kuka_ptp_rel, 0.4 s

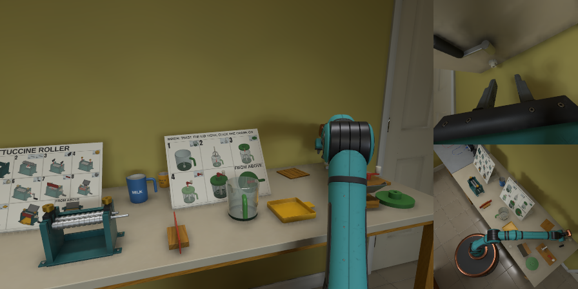R joints 51 24 79 14 26 -15, 715 -763 91, 58 -54 -61, 70 71 3, 39. Base. Camera -170 430 472, 84 -49 -23, -51 -86 -3

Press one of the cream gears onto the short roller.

PTP_REL {A1 1.23, A2 3.12, A3 -3.03, A4 0.62, A5 -0.25, A6 -1.72}
